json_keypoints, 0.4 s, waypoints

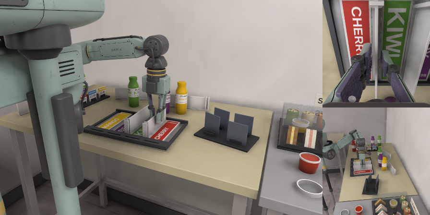R 556 -103 905, 0 0 -100, -5 100 0, 16. Base. Camera -177 -479 1241, 84 41 -34, 44 -90 1
{"arm": {"points": [556.3, -102.6, 1024.9, 556.7, -120.5, 904.9, 555.0, -84.6, 905.0]}, "base": [0.0, 0.0, 0.000]}

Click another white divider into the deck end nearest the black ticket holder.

{"arm": {"points": [566.7, -91.5, 1065.3, 568.6, -109.3, 945.3, 564.1, -73.6, 945.4]}, "base": [0.0, 0.1, 0.000]}
